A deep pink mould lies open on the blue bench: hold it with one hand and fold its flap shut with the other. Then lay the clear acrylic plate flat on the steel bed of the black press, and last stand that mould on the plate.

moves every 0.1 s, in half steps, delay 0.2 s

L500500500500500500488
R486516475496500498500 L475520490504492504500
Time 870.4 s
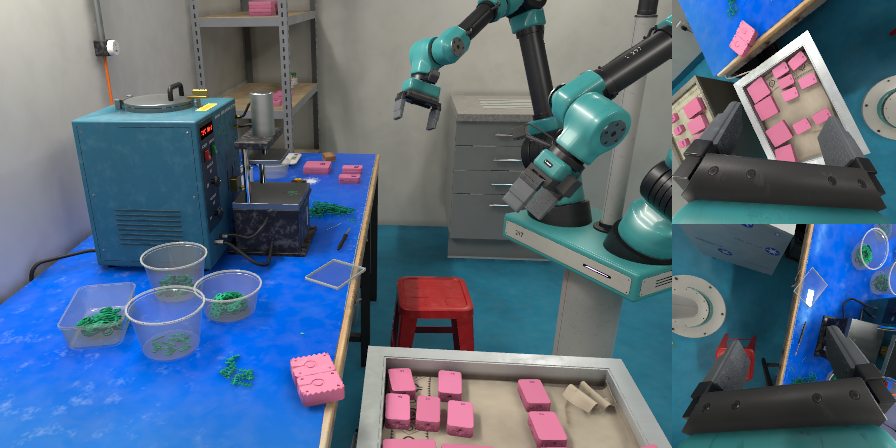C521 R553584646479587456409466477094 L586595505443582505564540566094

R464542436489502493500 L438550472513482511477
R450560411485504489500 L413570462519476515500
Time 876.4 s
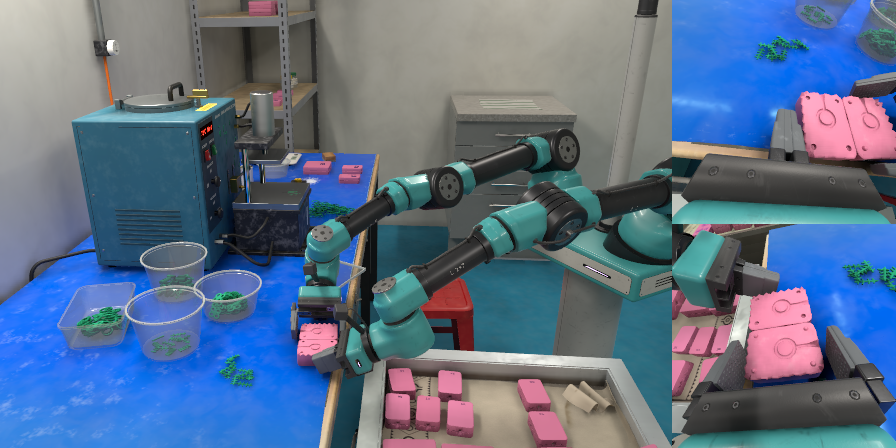C521 R487672523495542410400500505091 L488671494411544511512500599000

hold
R500498500500500500496
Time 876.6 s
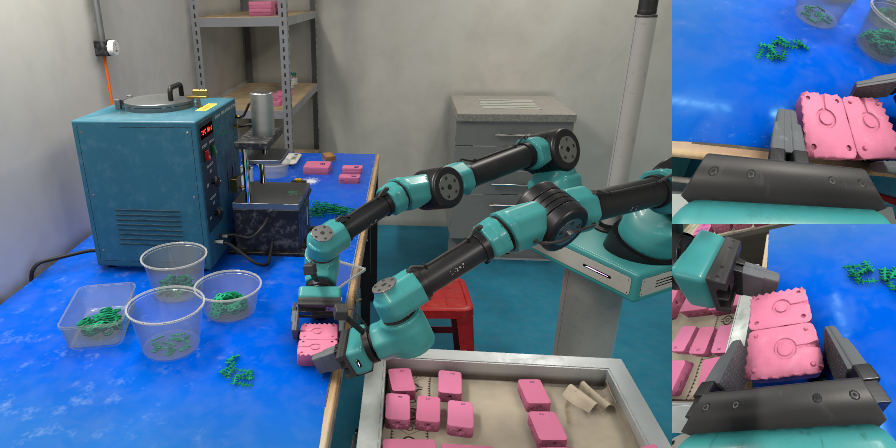C521 R487672523495543410400500505087 L488671494411544511512500599000

hold
R500500500500500500496
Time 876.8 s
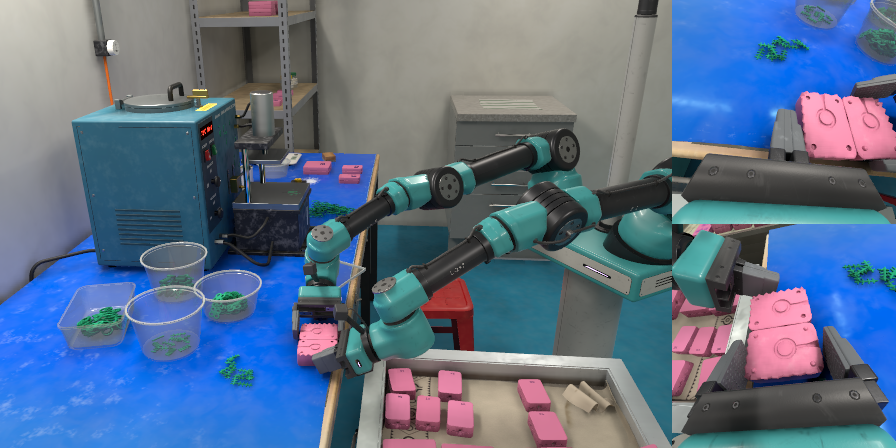C521 R487672523495543410400500505083 L488671494411544511512500599000

hold
R500500500500500500496
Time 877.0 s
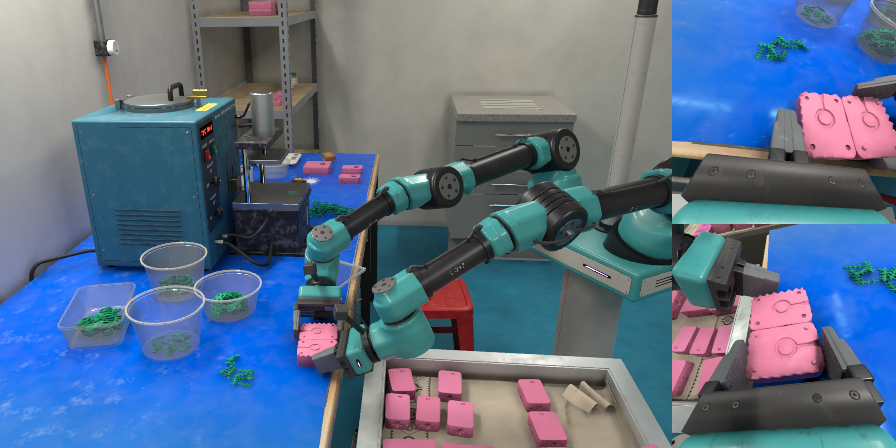C521 R487671523496542410400500505081 L488671494411544511512500599000

hold
hold
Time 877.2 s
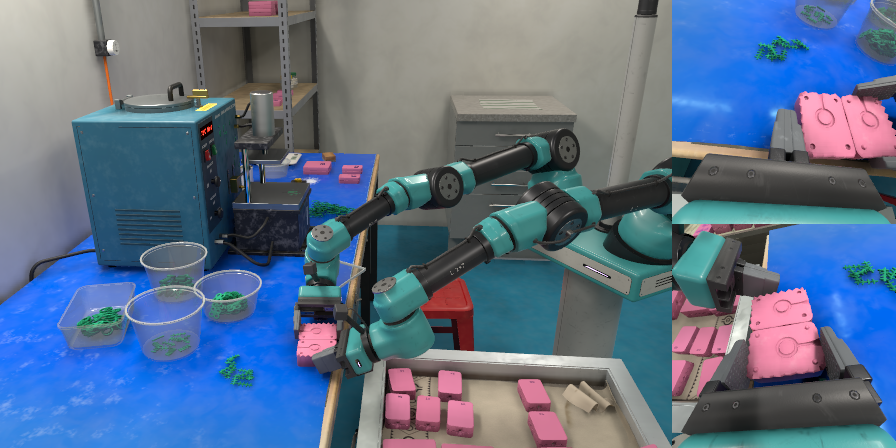C521 R487671523496542410400500505081 L488671494411544511512500599000

hold
R500482500 L512498499
R500462500 L524496496
R500444500498500500500 L518496497
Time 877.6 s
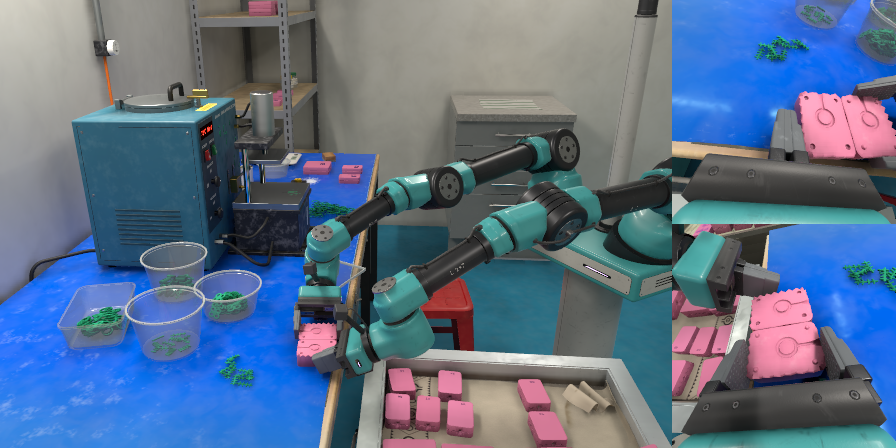C521 R487671523496543410400500505081 L489671494411544511512500599000

R500444500 L504500502
R498446500 L501500512
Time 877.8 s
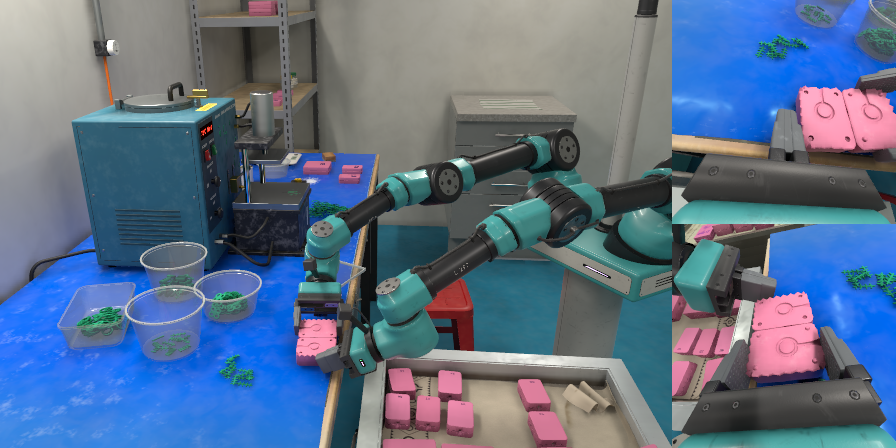C521 R487665523496543410400500505081 L492671494411544510512500599000

R500456500 L501500522
R500474500 L503500538
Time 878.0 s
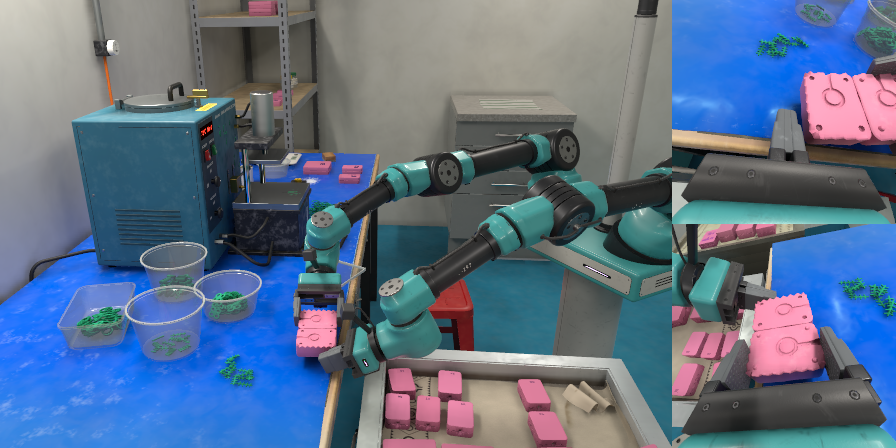C521 R487660523496542410400500505081 L492671494411544511512500599000

R500492500 L503500544
R502520496 L500488530
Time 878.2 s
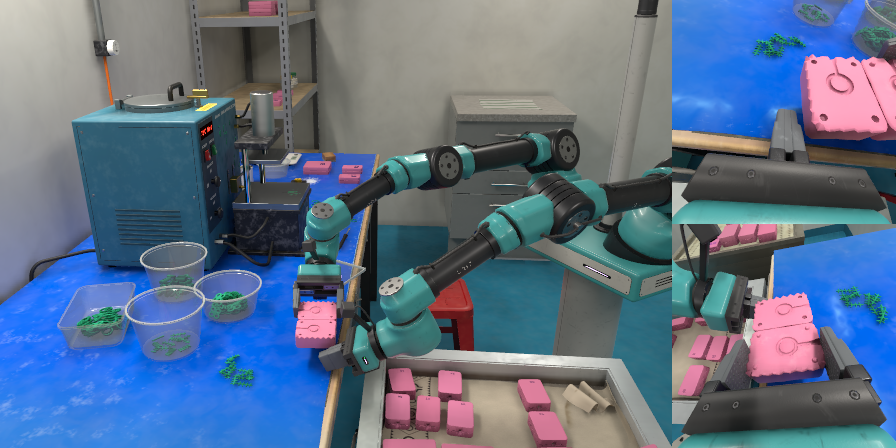C521 R487656523496542410400500505081 L492671497411544510511500599000

R505540490 L497476510
R503552490500502500496 L496476502
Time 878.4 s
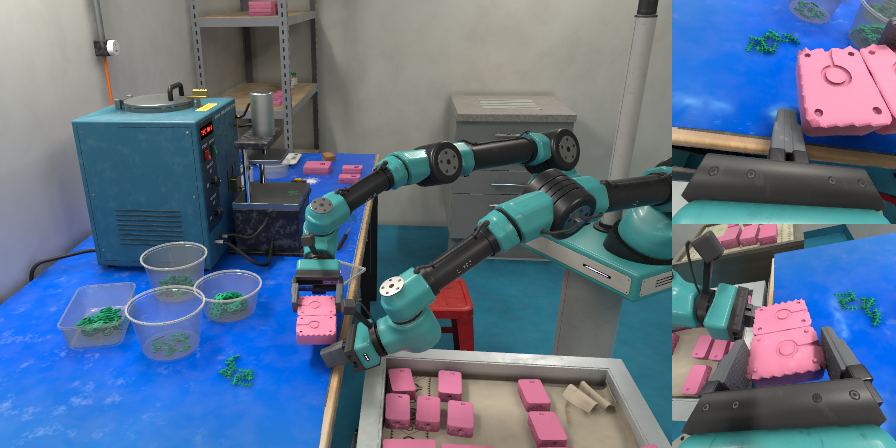C521 R487656524496542409400500504083 L493671500411544510511500599000

R501552490500502500496 L496482504
R501548492 L499482508
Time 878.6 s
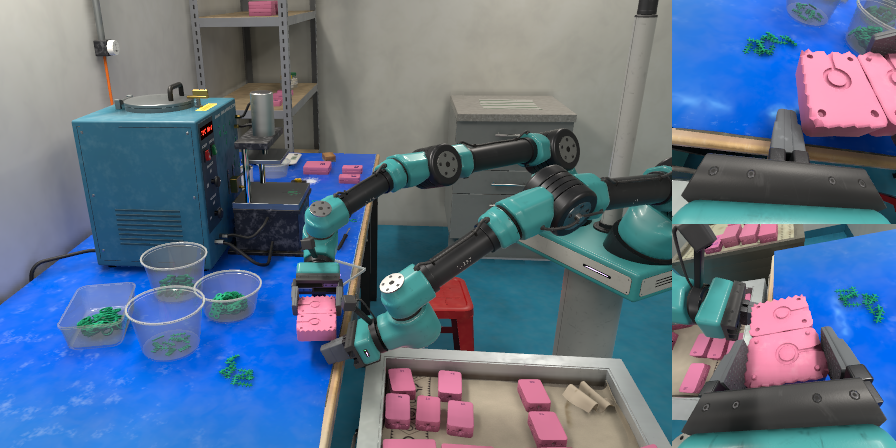C521 R487660524497542409400500504082 L492669500411544510511500599000

R500542494500502502506 L499480516
R500532494 L500472526
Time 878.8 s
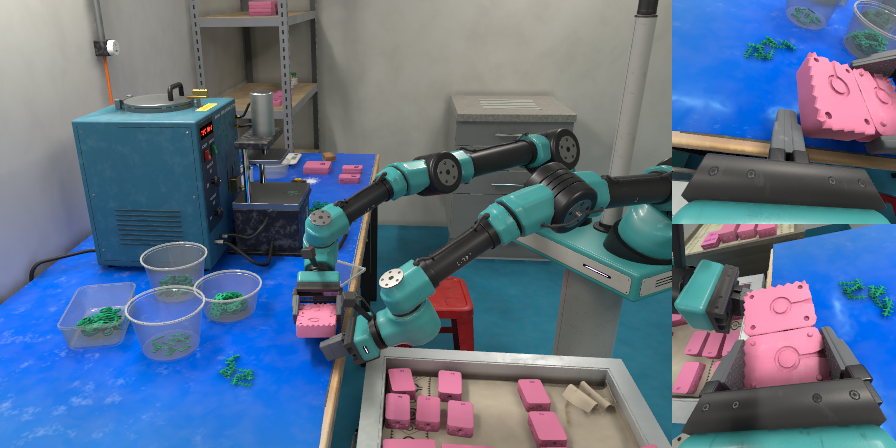C521 R487666524497542409400500503081 L492667500411544510511500599000

R499522492 L502468534
R500508494 L503462540
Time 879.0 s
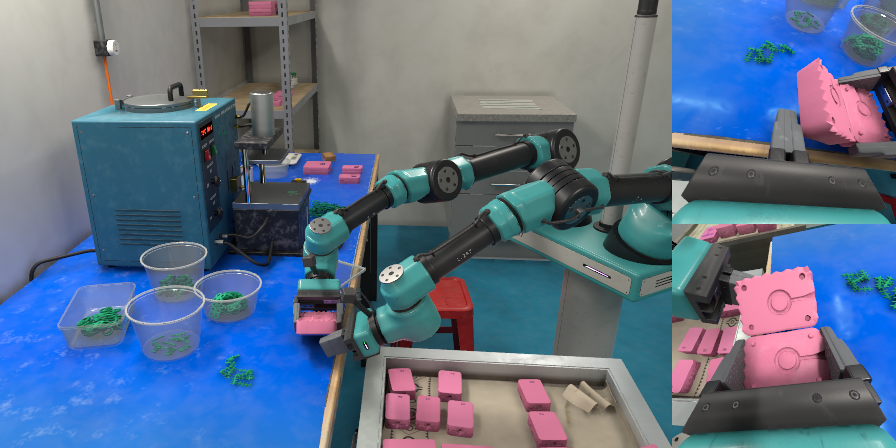C521 R487670524497542409400500504081 L492664501411544510511500599000

L501462542
L501466540
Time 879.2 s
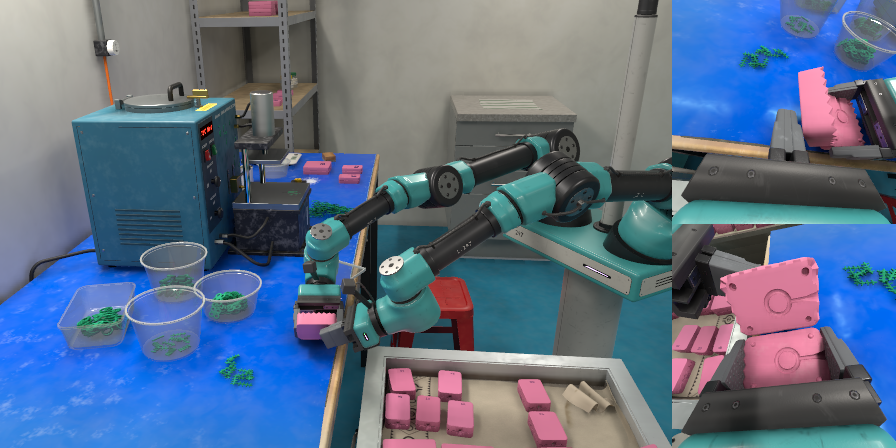C521 R487672523496542409400500504081 L492660505411544511512500599000

L502476536
L501488522
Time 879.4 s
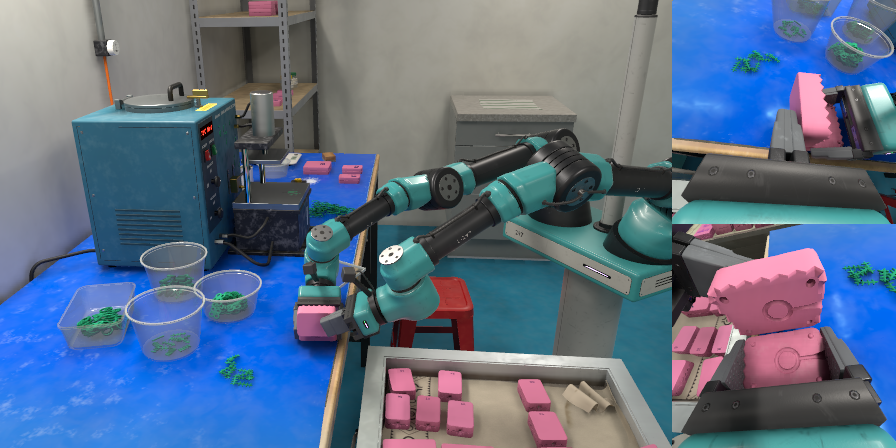C521 R487672523496542409400500505081 L492656511411544510512500599000

hold
hold
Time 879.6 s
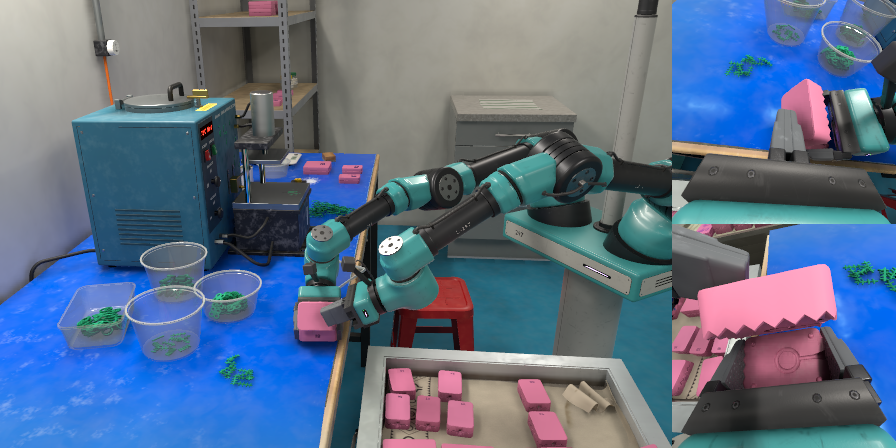C521 R487671523496542409400500505081 L493654514411544510512500599000

hold
R500500500500500500509 L501504510
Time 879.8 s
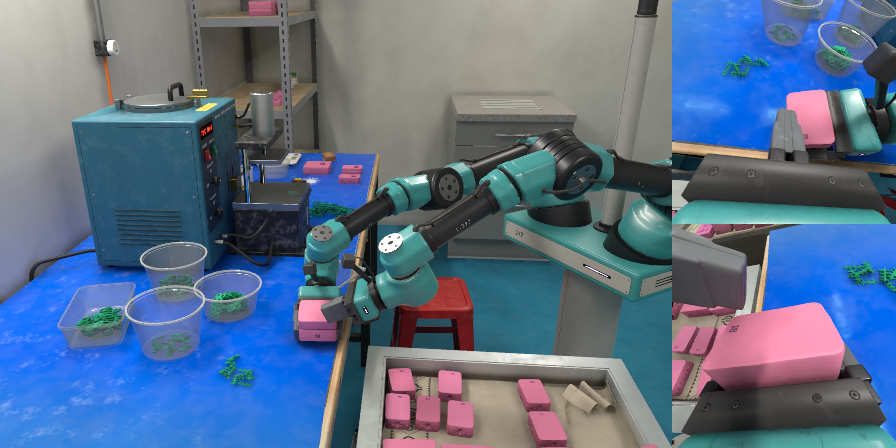C521 R487671523496542409400500504081 L493654514411544511512500599000

L501508520
L501510522
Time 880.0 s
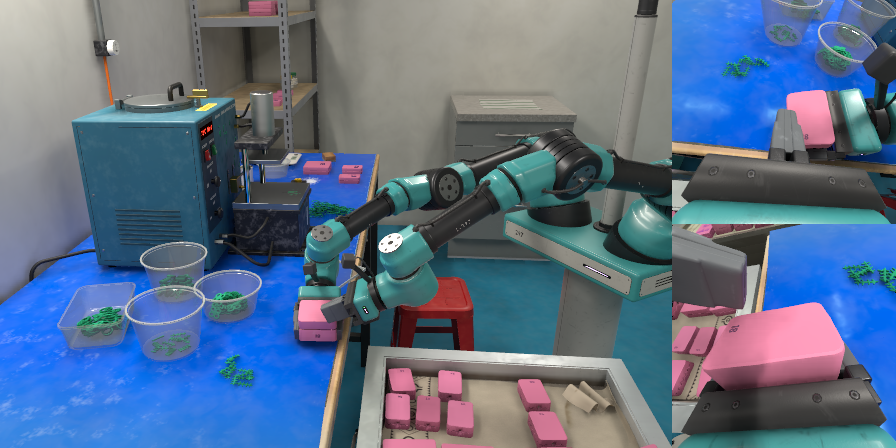C521 R487672523496542409400500505081 L493655514411544511512500599000

R500498500 L501512520
L501516520
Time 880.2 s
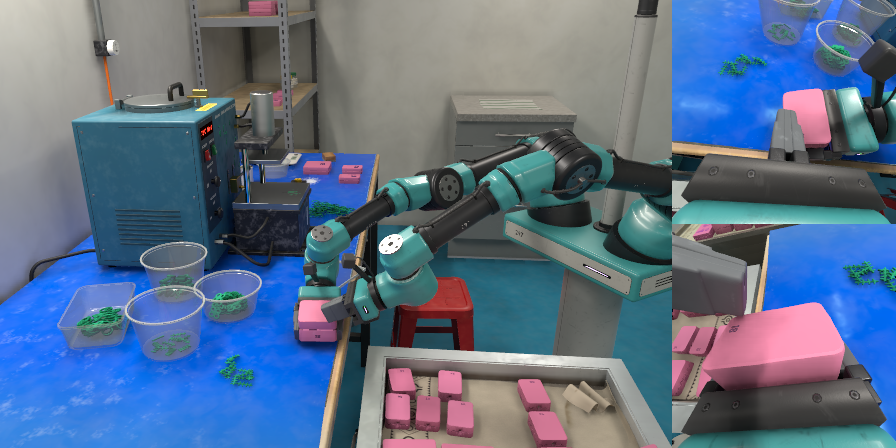C521 R487672523496542409400500504081 L493655516411544511512500599000

L501516518
R500498498 L501516516
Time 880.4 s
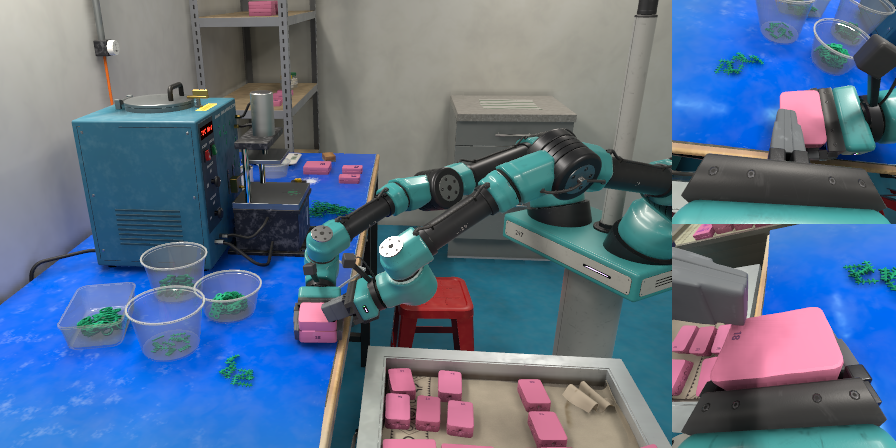C521 R487672523496542409400499504081 L493656518411544510512500599000

L501512510
hold
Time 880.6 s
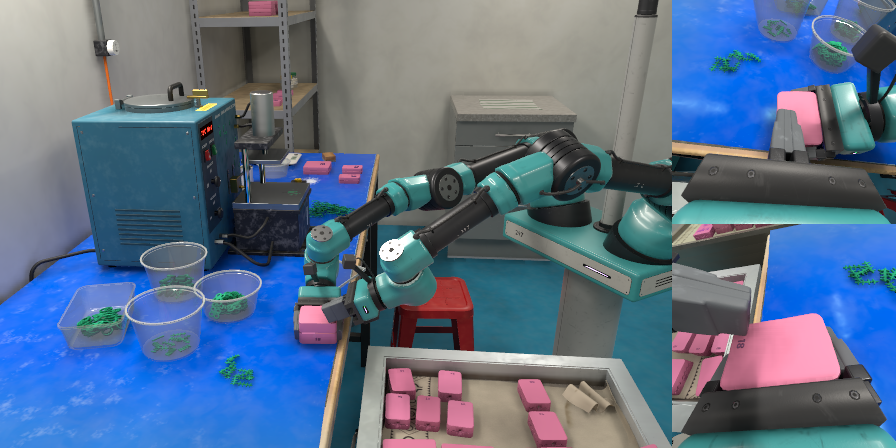C521 R487672523496542409400499504081 L493658520411544511512500599000

R500498500
L502508502
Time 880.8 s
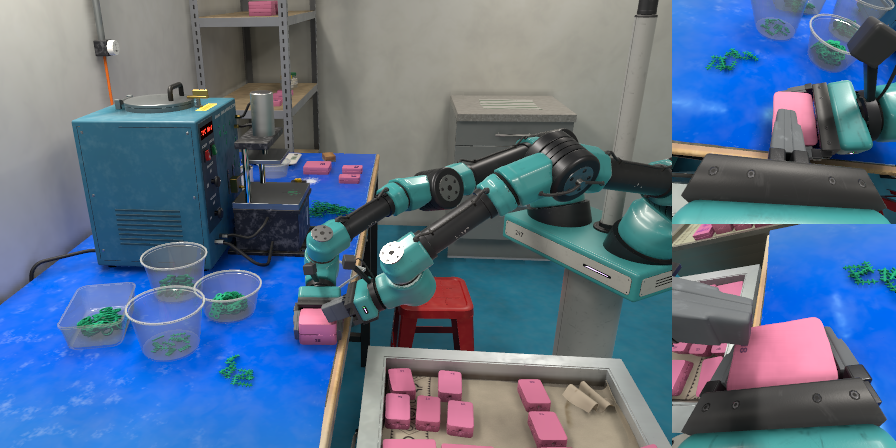C521 R487672523496542409400500505081 L493658521410543511512500599000

hold
hold
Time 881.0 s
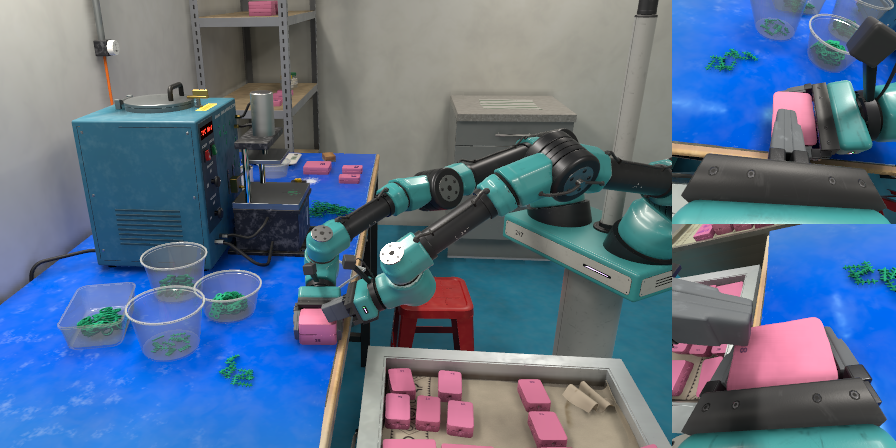C521 R487672523496542409400500505081 L493658521410543511512500599000

R500498506
R501498512
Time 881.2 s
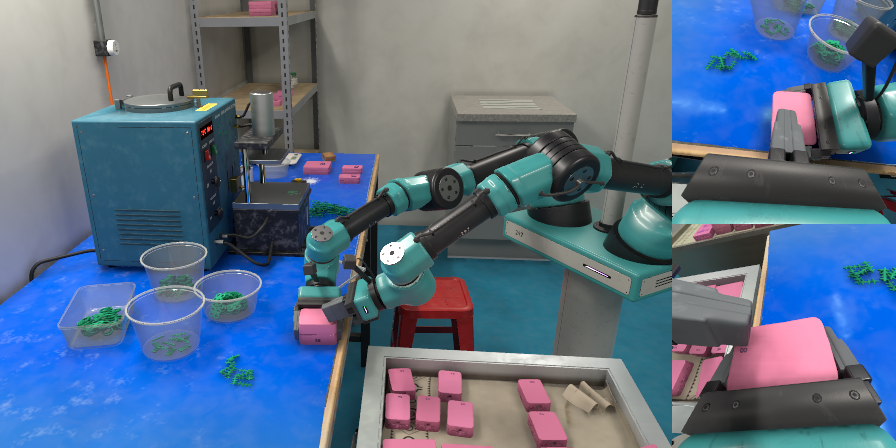C521 R487672523496542409400500505081 L493658521410543511512500599000

R501498518
R501498518
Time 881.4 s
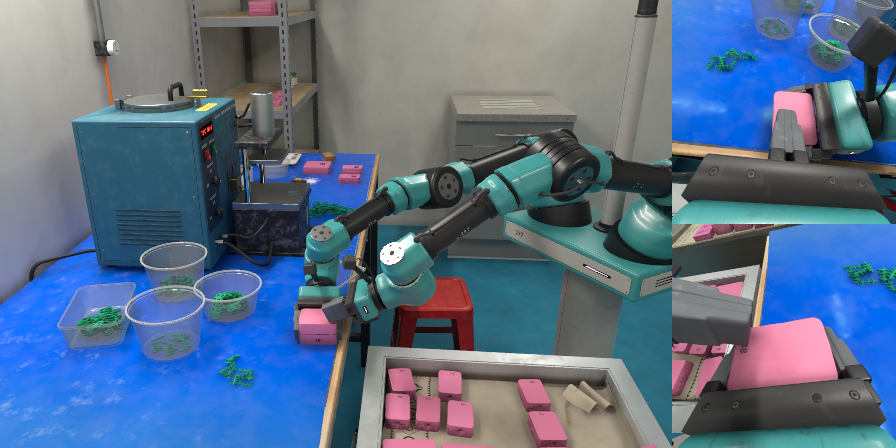C521 R487672524495542409400499505081 L493658521411543511512500599000

hold
hold
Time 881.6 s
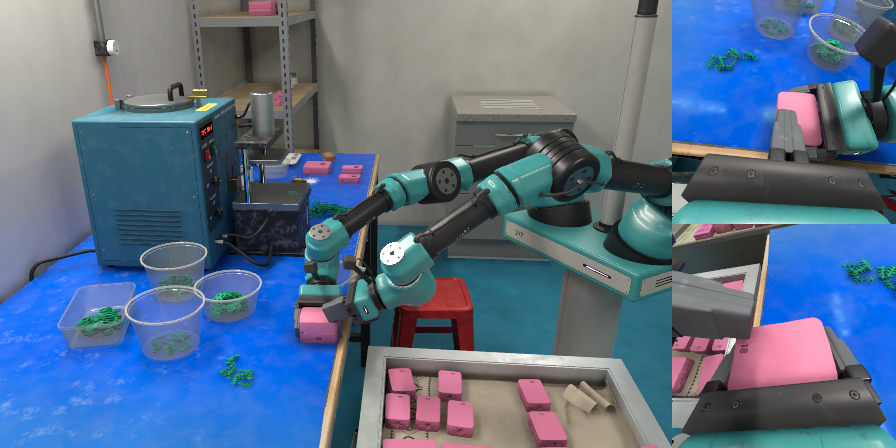C521 R487671526495542409400499505081 L493658521411543511512500599000

R500500502
hold
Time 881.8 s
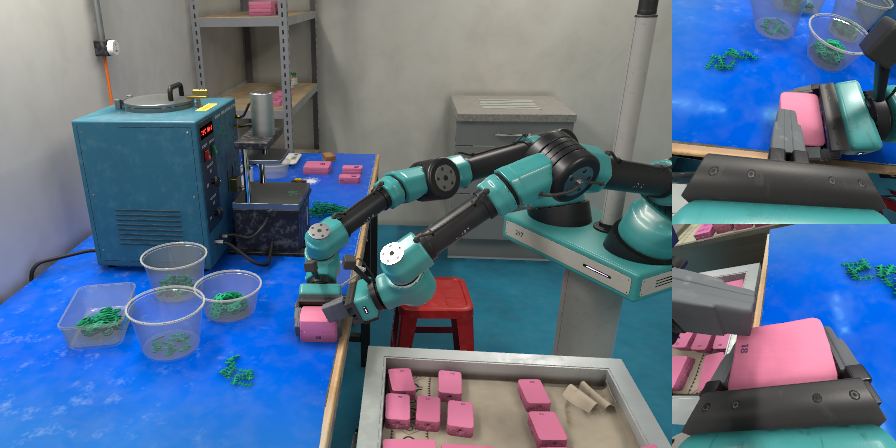C521 R487671526495542409400499505081 L493658521411543511512500599000

R500500502500500498505 L504504498
L513490485
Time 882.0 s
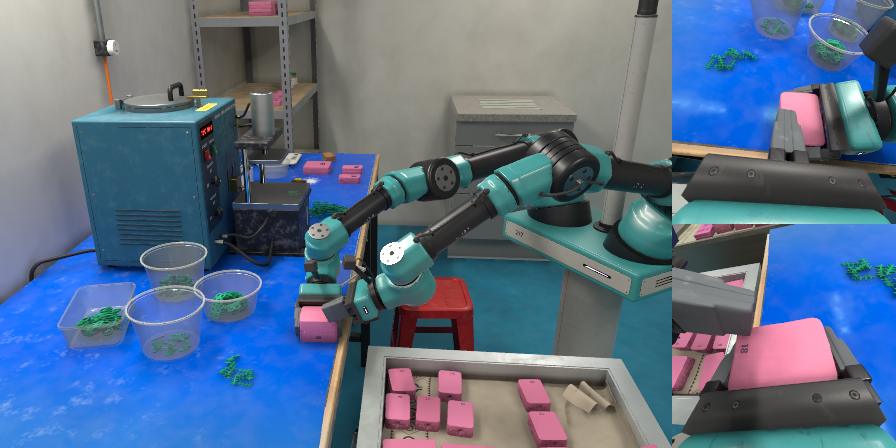C521 R487671526495542409400499505081 L493658521411543511512500599000

R500496502 L526474468
R500482504500500500500 L543460447
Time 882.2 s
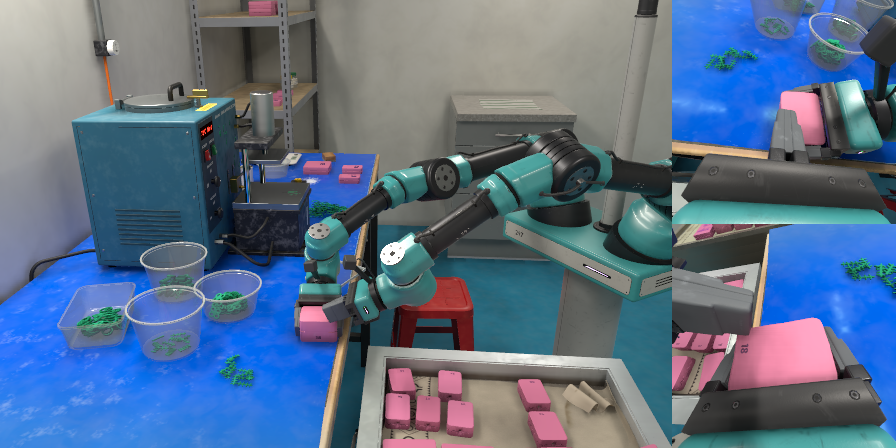C521 R487671526496542409400500505081 L495657519411544511512500599000

R501460510 L552460434
R500438534 L552464442500502500500
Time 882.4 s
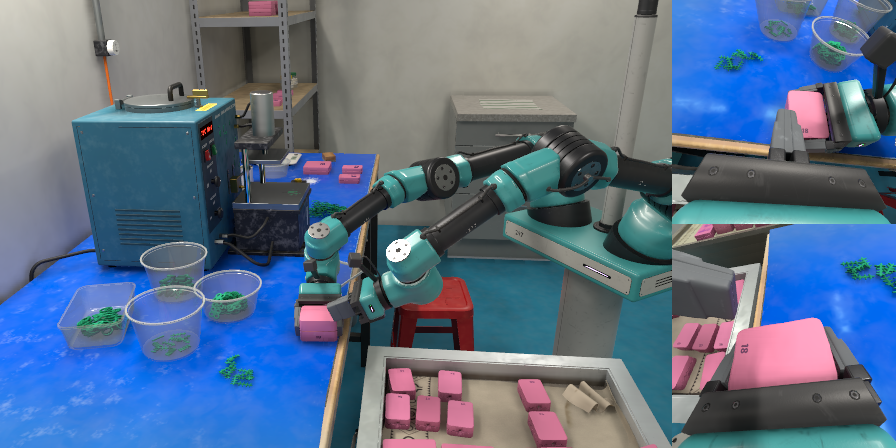C521 R487670526496542409400500505081 L499653514411544511512500599000

R502428560500502500500 L544472469500506498512
R504432586500506500500 L530482524498510496500
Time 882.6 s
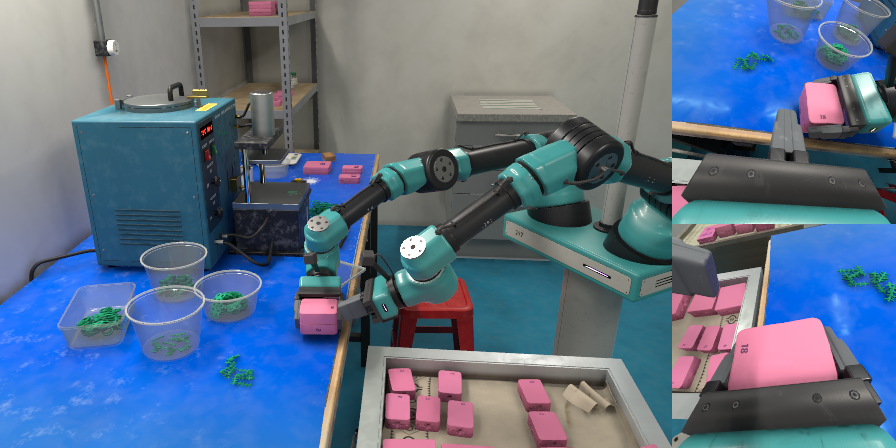C521 R487662531495542409400500505081 L506649507411544512513500599000

R511448598500508500500 L514498581498514494522
R512464613500514500500 L504504614497518492500
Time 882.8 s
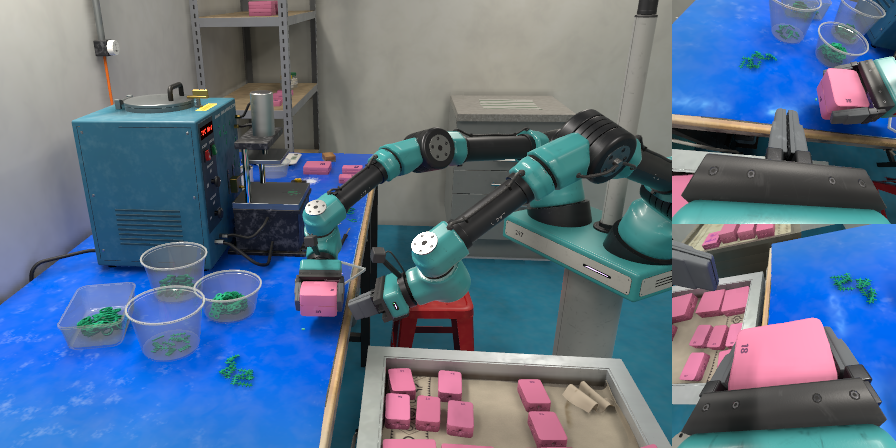C521 R488656538493542409400500507081 L508647509412545514516500599010

R514478621500518498500 L502506618497518492514
R514482625500518498500 L502506622495518492500
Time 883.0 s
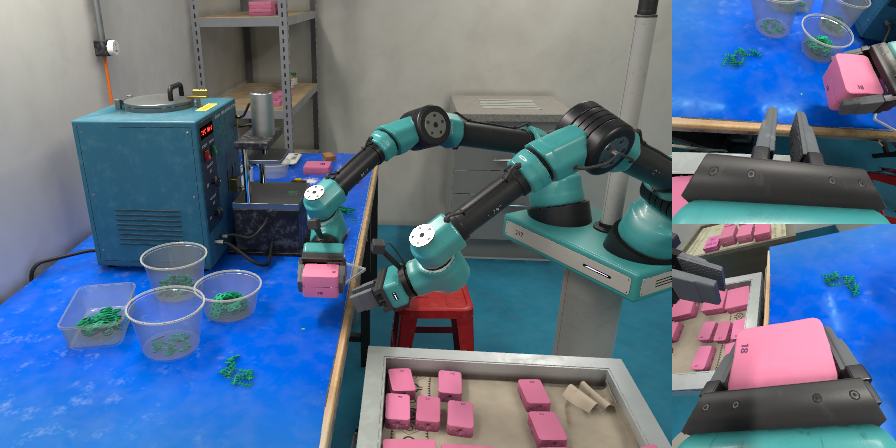C521 R490652553486542410401499515081 L509648525415548521524501597028

R515482627502520500500 L504508622497518492512
R514482625502520500500 L504506618497518492500
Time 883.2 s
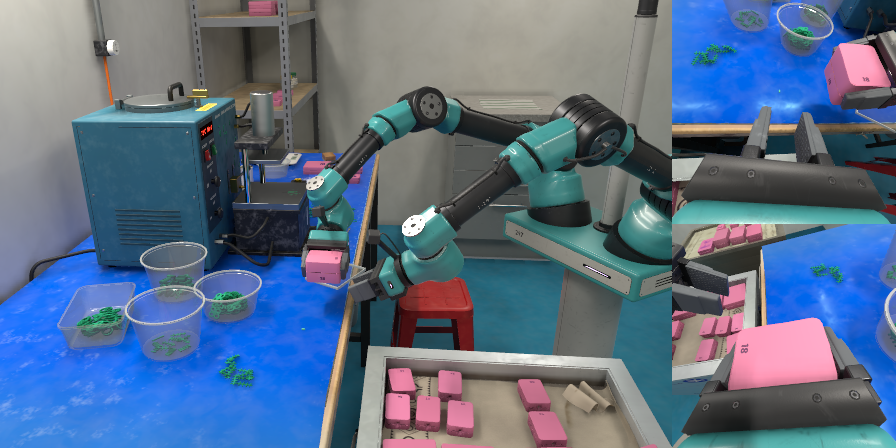C521 R491650567480542411402500522081 L509649538418551526531502595038

R517482627500520500500 L504506622497518492513
R515484627500520500500 L502506622498518494500
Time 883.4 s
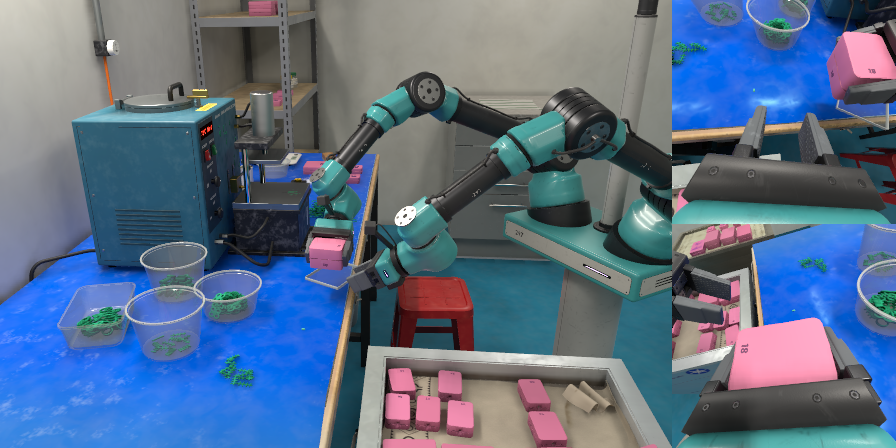C521 R493648578474542413404499528081 L509649548420553529535501593044

R514484625500520498500 L502508620498518494513
R514482625500518498500 L504508620497518492500
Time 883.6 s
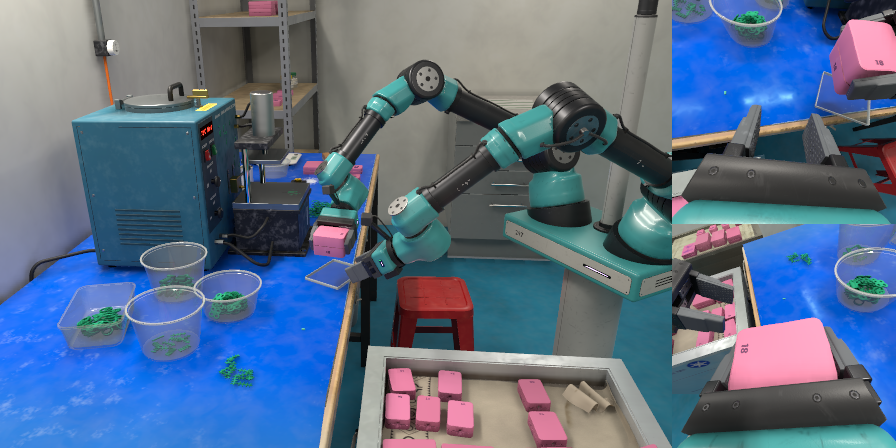C521 R494646592468542415407499536081 L509650562424555534542501591055

R515482629500520500500 L504508622497518492512
R515482629500520500500 L504506620497518492500
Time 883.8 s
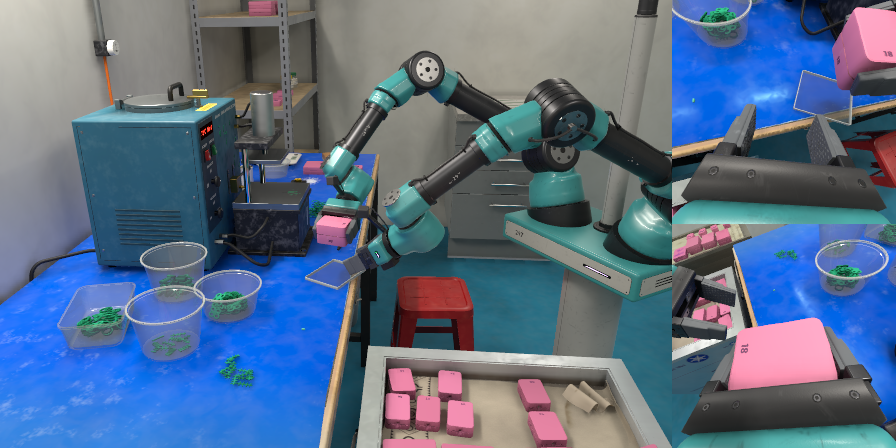C521 R496645605462542418409500542081 L510651575428558539548501588066

R515484627500520500500 L503506610497518492500
R515482627500520500500 L503504570498512496500
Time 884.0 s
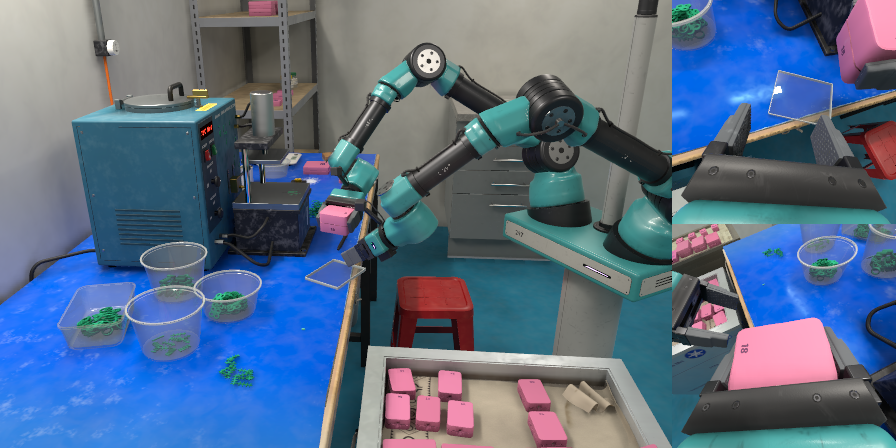C521 R498642623454542422414500551081 L510651591434561544555500583076

R515482627498520500500 L502502524
R517482627500520500500
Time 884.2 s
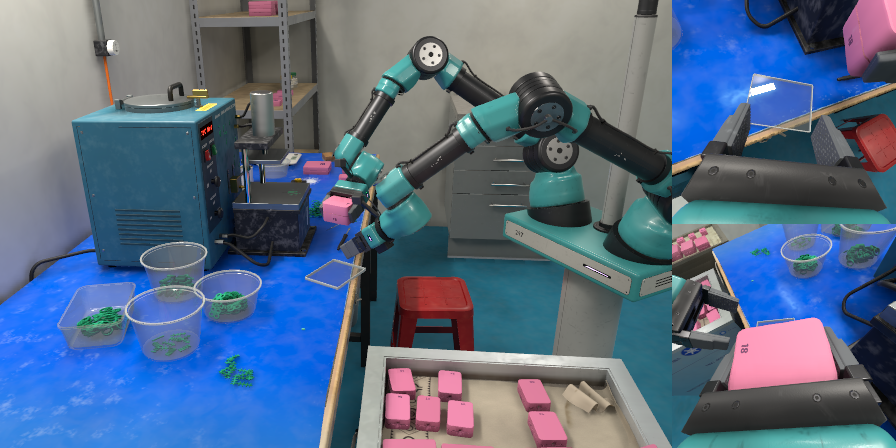C521 R500641633449542425417500556081 L510652597436562546558500581076

R514484625500520500500
R515482627500520500500 L500498498
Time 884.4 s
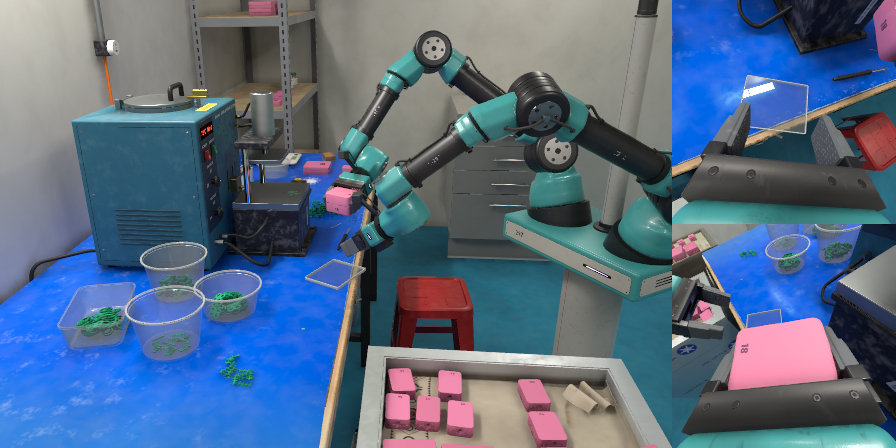C521 R502638651442542430423500563081 L510652597436561546558500581076

R515482627500520500500
R517482627500522500500
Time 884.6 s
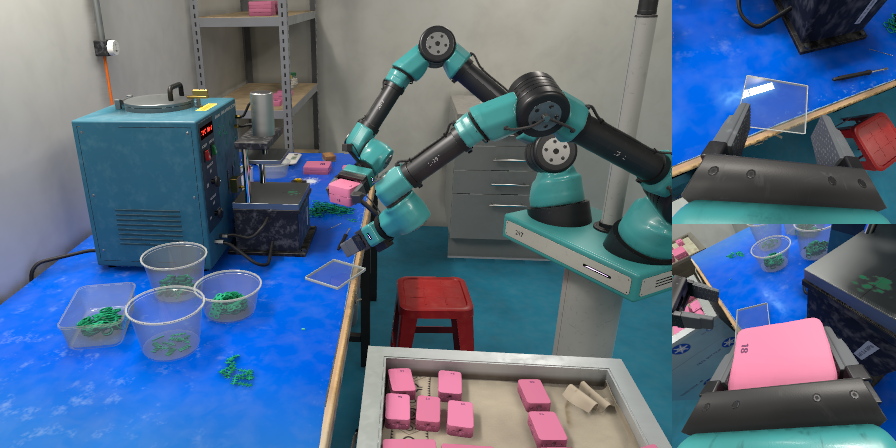C521 R503637661439542433426500568081 L510652597436561546558500581076

R514484625500522500500
R514482625500520500500
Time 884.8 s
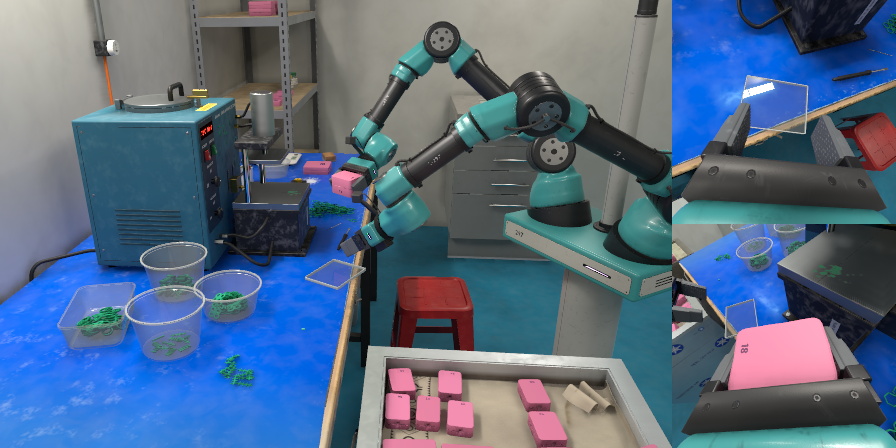C521 R506635679432542440434500575081 L510652597436561546558500581076

R517482629500520500500
R517482627500520500500
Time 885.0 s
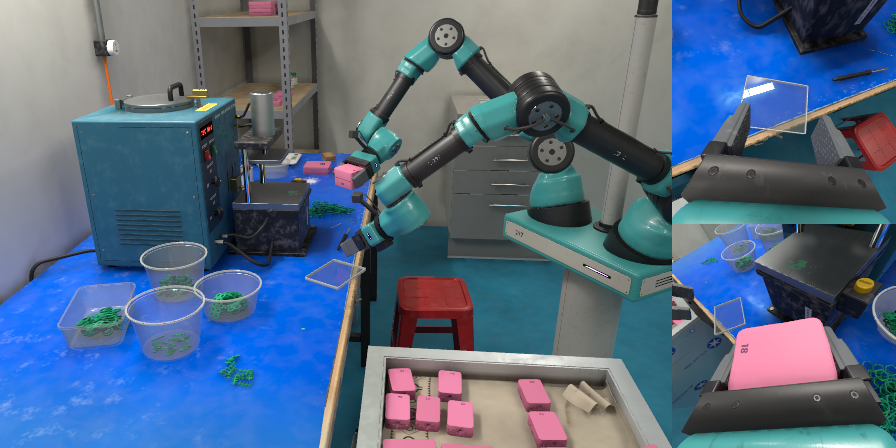C521 R507633689429542444438500579081 L510652597436561546558500581076

R514482625500520500500
R515482627500520500500
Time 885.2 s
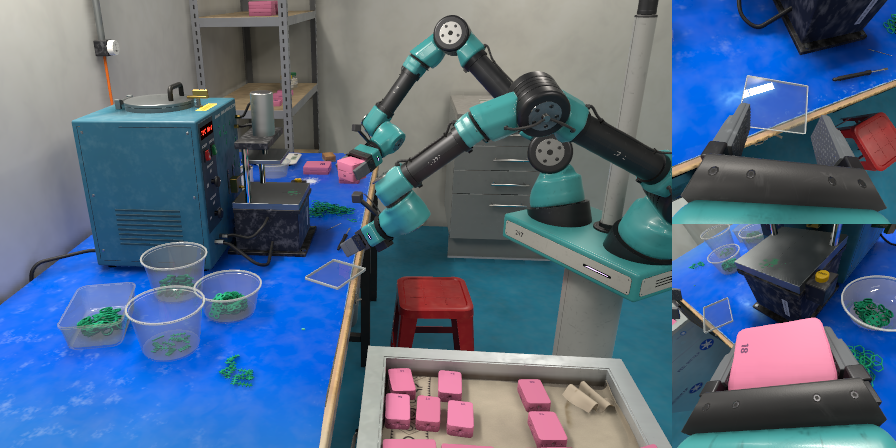C521 R509631707424542451446500584081 L510652597436561546558500581076

R515482627500522500500
R515482627500522500500
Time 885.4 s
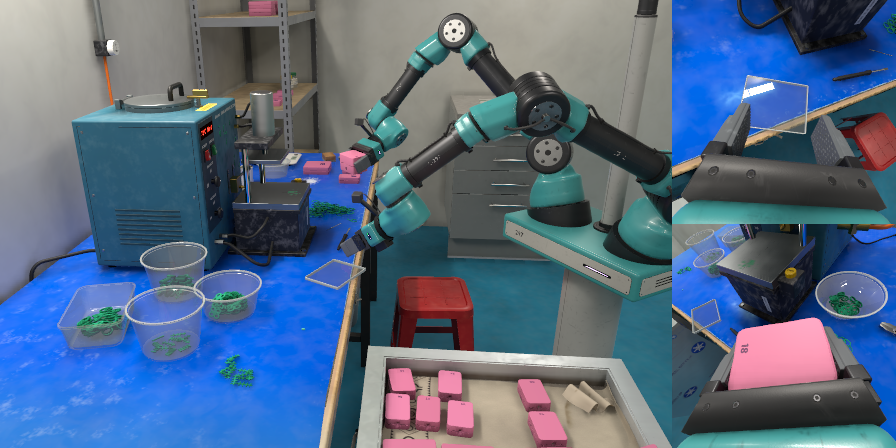C521 R511629721420542457453500588081 L510652597436561546558500581076

R516482619500520500500
R509490570
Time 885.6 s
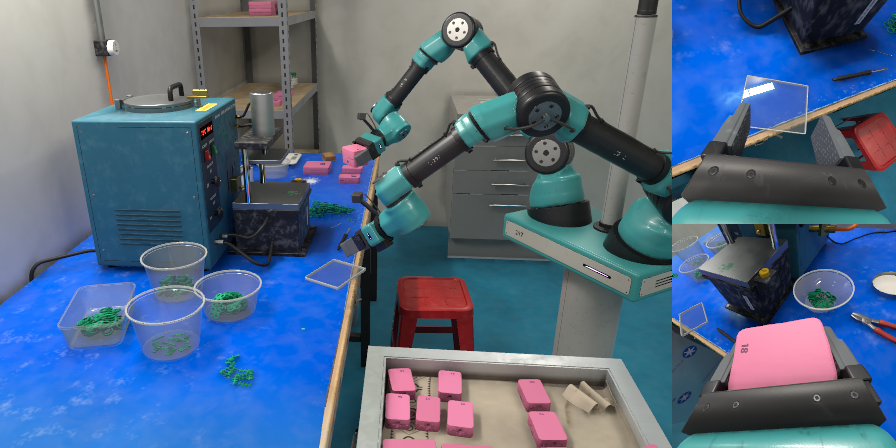C521 R512627732417542462458500591081 L510652597436561546558500581076

R502496524502504500500
hold
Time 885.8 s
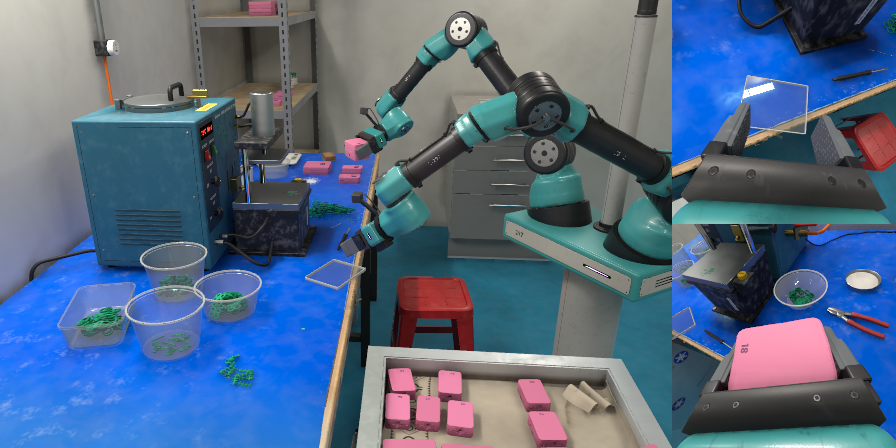C521 R514626741416542466462500593081 L510652597436561546558500581076

hold
hold
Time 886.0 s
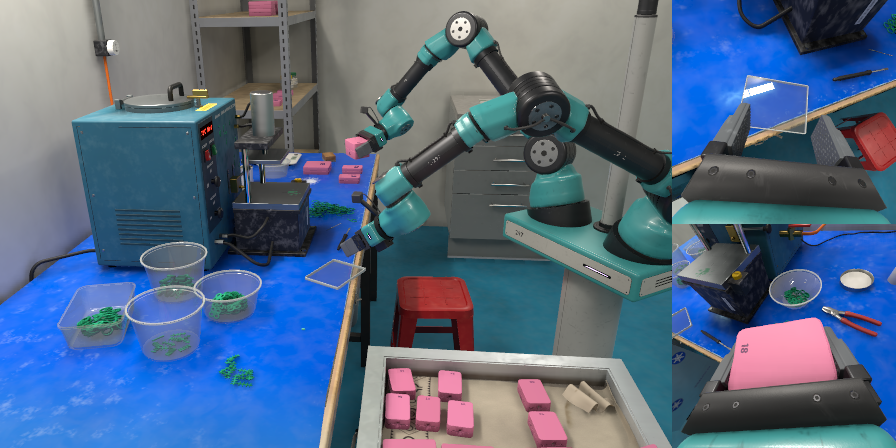C521 R514626741416542467463500593081 L510652597436561546558500581076

hold
L465518522
L431534543
